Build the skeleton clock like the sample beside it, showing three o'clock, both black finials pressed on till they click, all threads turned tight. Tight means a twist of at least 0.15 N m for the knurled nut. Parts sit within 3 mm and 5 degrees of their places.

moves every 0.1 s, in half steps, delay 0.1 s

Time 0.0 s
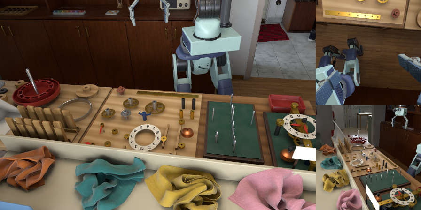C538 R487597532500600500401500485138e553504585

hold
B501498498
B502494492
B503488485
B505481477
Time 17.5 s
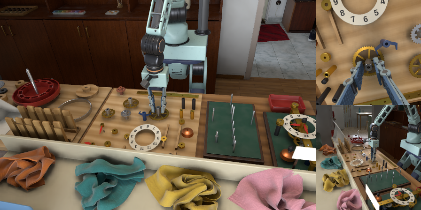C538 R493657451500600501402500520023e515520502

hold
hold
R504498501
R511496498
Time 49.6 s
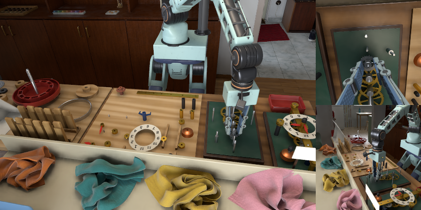C538 R560651409501600501400501499028e543544486

R494476501e505488511
R484454506e500474519
R452452521500504500500e479456525
R418464534502506501503
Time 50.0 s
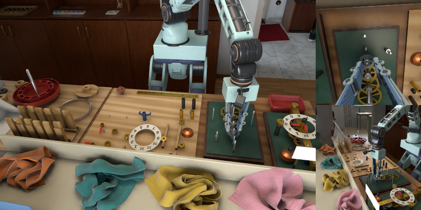C538 R559646409501600501400501499028e543541488

R401476540502506501500
R401486540500506500500
R400494542500506500500
R398498543502506501500
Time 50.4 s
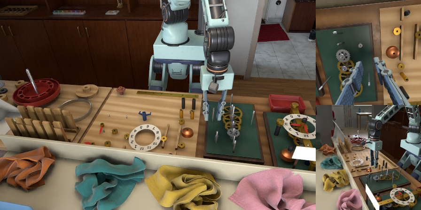C538 R539640418501600500400501503031e535529495

R398500543502506501500
R398502543502506501500
R400504542502506501500
R400508542502506501500
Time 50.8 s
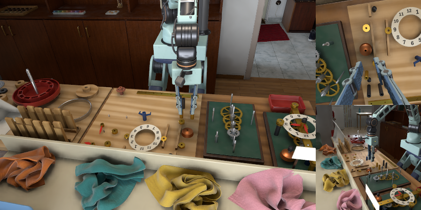C538 R517640427501600501400501508031e525523500

R400512542500506500500
R400514542500506500500
R401518540501506503500
R407524539501506503500
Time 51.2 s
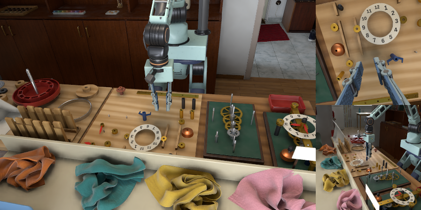C538 R495642436501600500401501512031e515520503

R427528531
R451528520500502500500
R477520509
hold
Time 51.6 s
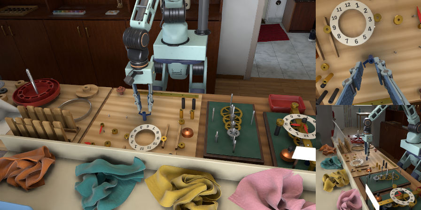C538 R479648443501600500401501515031e508521502

hold
hold
R500512500502506501500
R500524500502512501500
